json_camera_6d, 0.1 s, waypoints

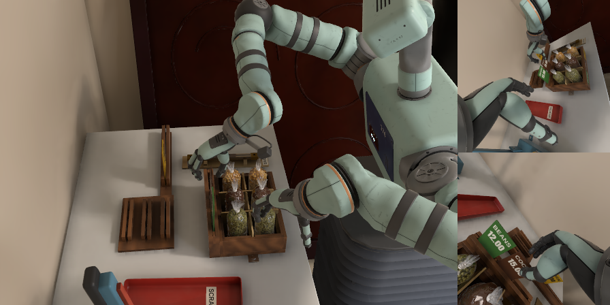R -44 49 1114, -9 70 71, -98 6 -19, 30, tips 13 18 105, 18 61 105, 4 61 105. L 97 134 879, -1 76 65, 77 42 -48, 81, tips 13 10 103, 18 -89 104, 3 -89 106. Base. Camera 923, 0 -76 -65
{"right": {"position": [-0.044, 0.049, 1.114], "rotation": [0.176, 0.710, -0.681, -0.980, 0.061, -0.189], "gripper": 0.030, "thumb": [0.013, 0.018, 0.105], "index": [0.018, 0.061, 0.105], "middle": [0.004, 0.061, 0.105]}, "left": {"position": [0.097, 0.134, 0.879], "rotation": [0.639, -0.499, 0.586, 0.769, 0.420, -0.481], "gripper": 0.081, "thumb": [0.013, 0.010, 0.103], "index": [0.018, -0.089, 0.104], "middle": [0.003, -0.089, 0.106]}, "base": [0.000, 0.000, 0.000]}

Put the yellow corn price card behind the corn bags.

{"right": {"position": [-0.054, 0.019, 1.102], "rotation": [0.176, 0.711, -0.681, -0.980, 0.062, -0.189], "gripper": 0.036, "thumb": [0.013, 0.015, 0.105], "index": [0.017, 0.063, 0.105], "middle": [0.004, 0.064, 0.105]}, "left": {"position": [0.096, 0.134, 0.879], "rotation": [0.650, -0.490, 0.581, 0.760, 0.425, -0.492], "gripper": 0.081, "thumb": [0.013, 0.010, 0.104], "index": [0.018, -0.089, 0.105], "middle": [0.004, -0.089, 0.106]}, "base": [0.000, 0.000, 0.000]}
